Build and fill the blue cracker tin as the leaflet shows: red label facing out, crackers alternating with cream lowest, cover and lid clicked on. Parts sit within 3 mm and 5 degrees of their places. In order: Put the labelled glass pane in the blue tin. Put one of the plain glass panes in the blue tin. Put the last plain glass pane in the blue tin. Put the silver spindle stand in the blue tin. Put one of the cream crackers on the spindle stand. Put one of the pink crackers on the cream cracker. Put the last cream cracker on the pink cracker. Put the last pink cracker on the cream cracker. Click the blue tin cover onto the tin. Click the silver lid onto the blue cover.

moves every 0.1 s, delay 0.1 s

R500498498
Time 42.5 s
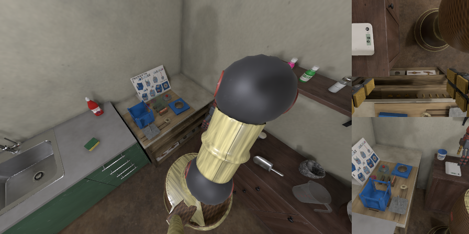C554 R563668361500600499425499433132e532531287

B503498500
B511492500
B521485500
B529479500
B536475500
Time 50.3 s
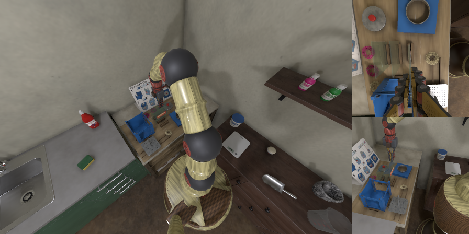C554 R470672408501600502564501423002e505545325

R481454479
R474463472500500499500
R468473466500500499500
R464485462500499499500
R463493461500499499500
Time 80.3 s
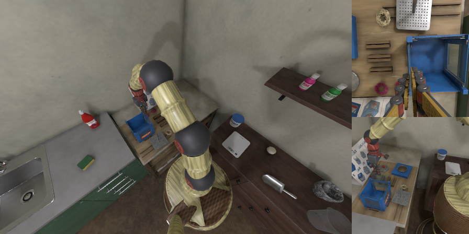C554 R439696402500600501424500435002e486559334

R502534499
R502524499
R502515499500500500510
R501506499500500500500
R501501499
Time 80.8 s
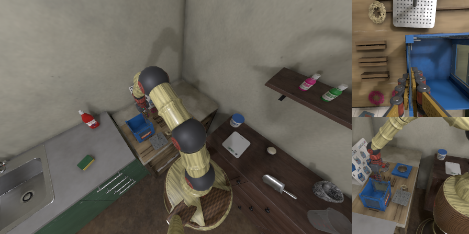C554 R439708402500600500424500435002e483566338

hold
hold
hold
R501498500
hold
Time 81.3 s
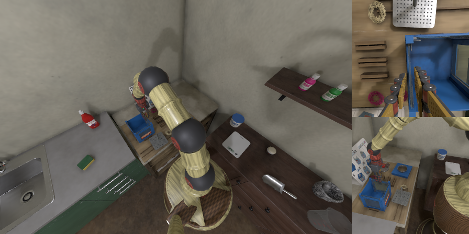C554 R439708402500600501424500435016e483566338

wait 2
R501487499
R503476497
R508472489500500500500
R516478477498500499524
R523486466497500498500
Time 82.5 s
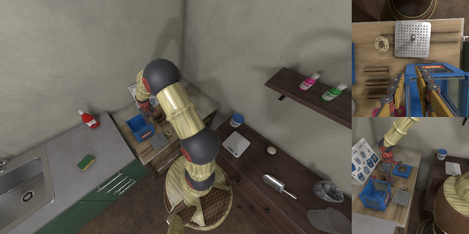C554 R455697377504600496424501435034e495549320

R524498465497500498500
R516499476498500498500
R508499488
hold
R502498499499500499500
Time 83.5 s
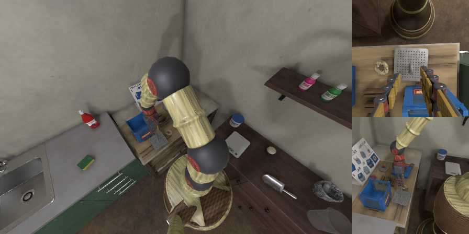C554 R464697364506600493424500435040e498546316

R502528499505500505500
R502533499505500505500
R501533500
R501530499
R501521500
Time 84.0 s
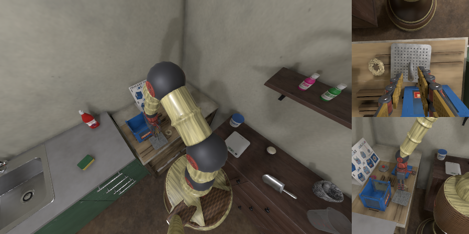C554 R464713364500600499424500435030e494554322

R501513499
hold
hold
hold
R501499500501500500470
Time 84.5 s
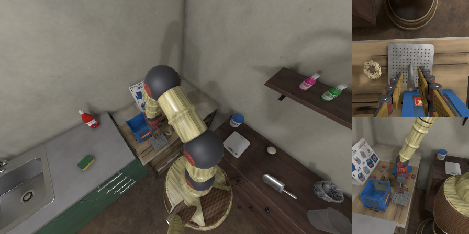C554 R464719363500600499424500435030e493556324

hold
hold
hold
hold
hold
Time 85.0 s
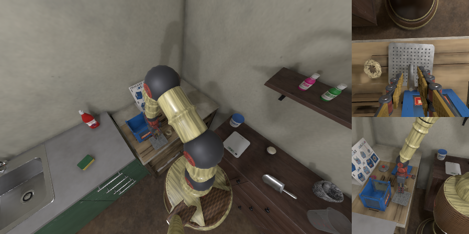C554 R464719363500600500424500435024e492556324

hold
hold
hold
hold
hold
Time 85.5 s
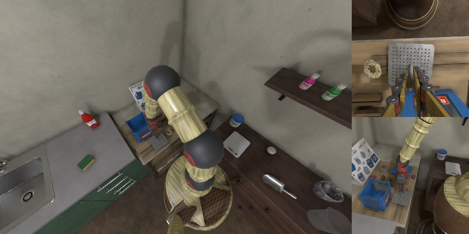C554 R464719363500600500424500435012e492556324

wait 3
R501499500
hold
hold
R501487500
R501474500
R502458500
R502448499499499500500
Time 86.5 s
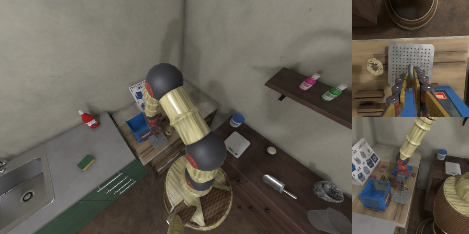C554 R464710363500600500424500435012e497550318

R501443500
R501443500500498500500
R499444501
R496445503499498500500
R486450509499498500500
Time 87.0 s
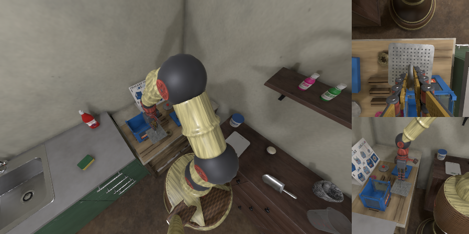C554 R463680364499600500426500433012e507537303

R475458517500498500500
R464473524500498499500
R458487528500498500500
R455497529
R455501529500499501500
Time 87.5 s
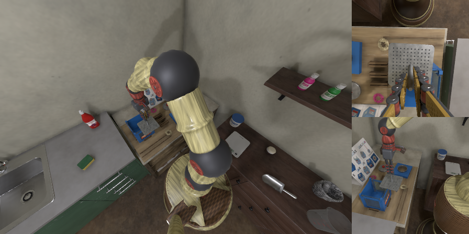C554 R444669377501600499428500431012e499540310

R457503527501498501500
R459504526
R468505521501499502500
R478504515
R490501507
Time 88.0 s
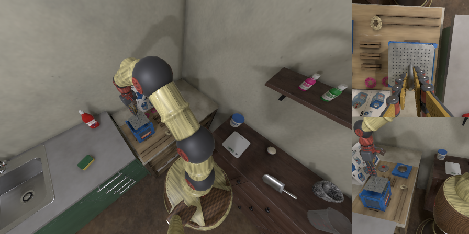C554 R425672389501600499430500429012e487549321

R498498502
hold
hold
hold
hold
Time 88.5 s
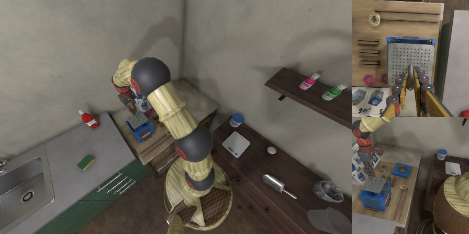C554 R424672390500600500430500429012e485549321

R502499501
hold
hold
R502498500
hold
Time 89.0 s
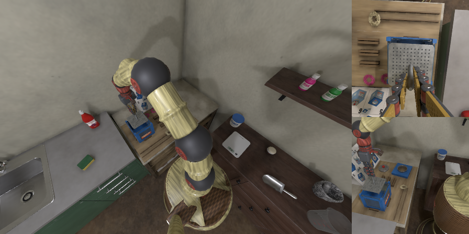C554 R424672390500600500430500429012e486549321

hold
R502510498
R502524497
R502539497
R501546500
R502551500
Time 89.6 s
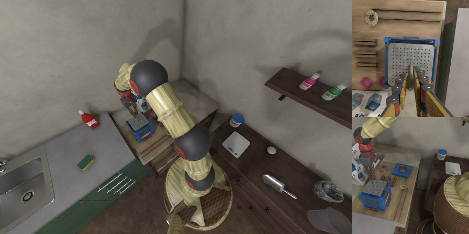C554 R424685389500600500430500429012e481556326

R502551500
R502549500
R502545499
R502535499
R502523500
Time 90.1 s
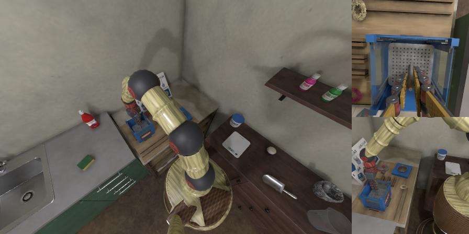C554 R424712389500600499430500429012e474568333

R501510500
R502502500
hold
hold
hold
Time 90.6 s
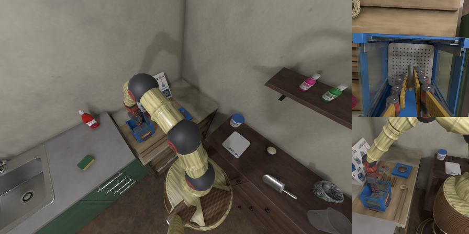C554 R424717389500600500430500429012e474570335

hold
R501497499
hold
hold
hold
hold
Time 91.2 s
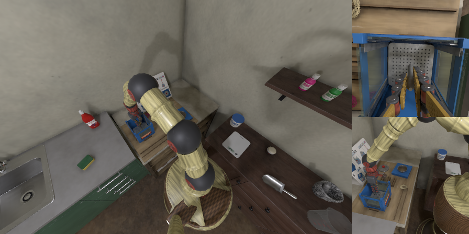C554 R424716389500600500430500429012e474570334

R501500501
R501502501
R501502501
R501501500500500500516
hold
hold
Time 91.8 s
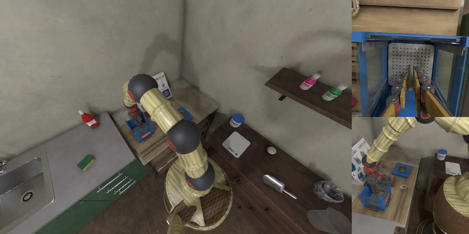C554 R424718389500600500430500429012e473571335

hold
hold
hold
hold
hold
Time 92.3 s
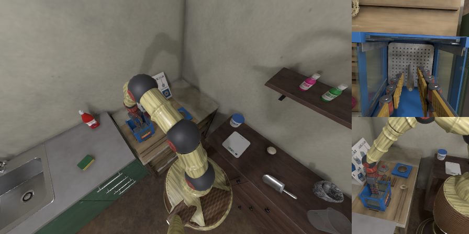C554 R424718389500600500430500429028e473571335

R502486500
R502472500
R501459500500501501500
R502455499499503501540
R503459500498505501540
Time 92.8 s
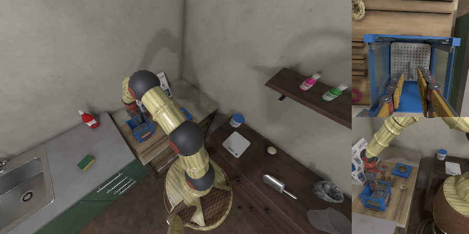C554 R424703389499600500428499430028e478563330

R506470500497507500540
R518479501496509501540
R531484502496510501540
R546489502495511502540
R554495502495512502540
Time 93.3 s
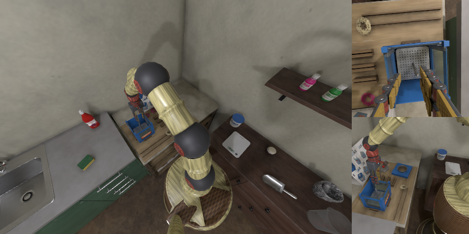C554 R436693390496600494418493443047e488555329

R558501502495513501535
R557505502495513500500
R554512502494513500500
R550519502494513500500
R546528502494514500500
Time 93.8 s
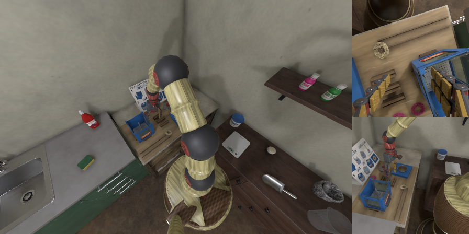C554 R464698391491598485407486466082e501554334

R542535502494514499500
R536541501495513499500
R531545500495512499500
R528546500495511499500
R526544500495511499500
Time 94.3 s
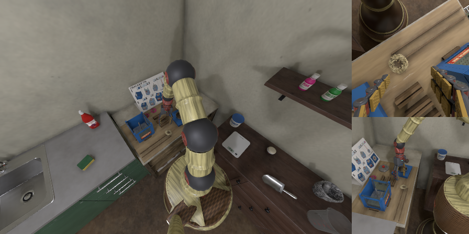C554 R483720391487596477402484491082e507567348

R520535499497509499500
R514524499498506499500
R507511499
R502502498500501500500
hold
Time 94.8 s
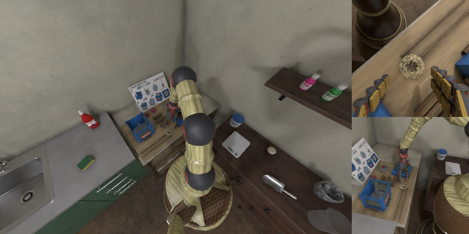C554 R489732391485595474401485501082e510576355

hold
hold
hold
R499498498
hold
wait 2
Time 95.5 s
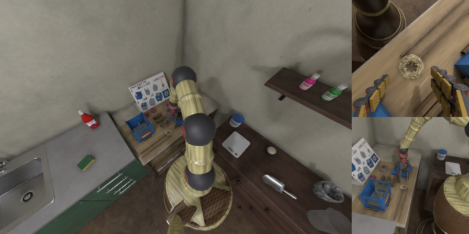C554 R489732391485595474401485501082e510576355

R497510494
R494522490
R493529487
R493528490
R496521491
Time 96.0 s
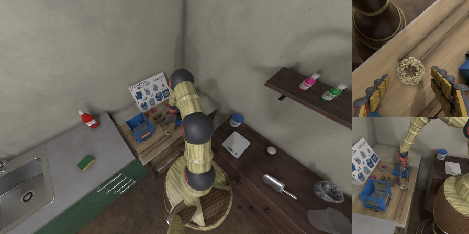C554 R487742388485595473401485501082e507584359

R498512494501500500500
R499503497
R500500498
hold
hold
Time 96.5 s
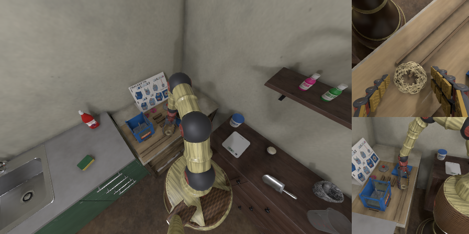C554 R486747386485595474401485501082e506586359

R500498499500500500482
hold
hold
hold
hold
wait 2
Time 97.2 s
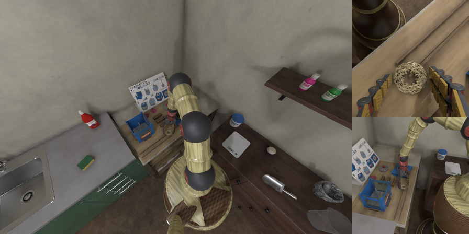C554 R486747386485595474401485501067e507586359

hold
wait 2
R501487502
R500474504
R493459504502500499500
R485452500503500498500
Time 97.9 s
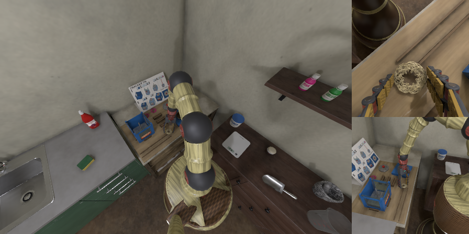C554 R486740387485596474401485501066e507579355

R478448500504500498500
R476448499504500497500
R476448499504500497500
R475449499504500498500
R473451500504500498500
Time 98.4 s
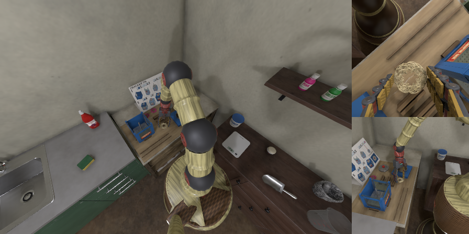C554 R474713388490598483401490500066e503559339

R470455499504500497500
R464466499504500497500
R461479499503500498500
R464491499503500499500
R468497500503500499500
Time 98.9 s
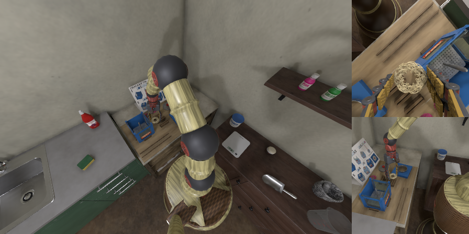C554 R456696389495599490400495500066e495553330

R463502500503500499500
R454506500503500499500
R449511499504500498500
R450514499505500498500
R460512499504500499500
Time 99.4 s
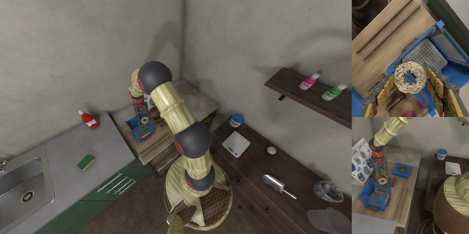C554 R433700389499600497400499500066e480560331

R473507499
R488502500501500501500
R499499500501500501500
hold
hold
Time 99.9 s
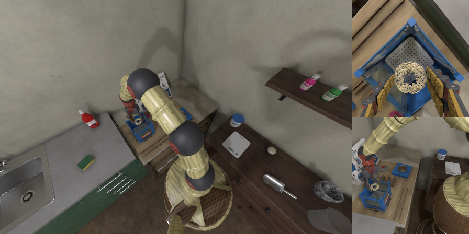C554 R423703389501600500400501500066e476563331

hold
hold
R502499500
R503499501
hold
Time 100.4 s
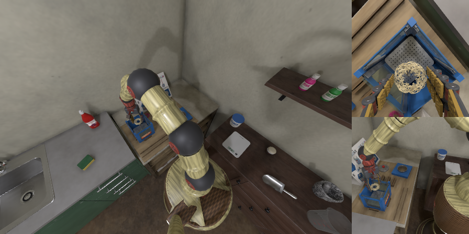C554 R423704389500600500400500500066e476563331

hold
hold
R501509499
R502520499
R502531499
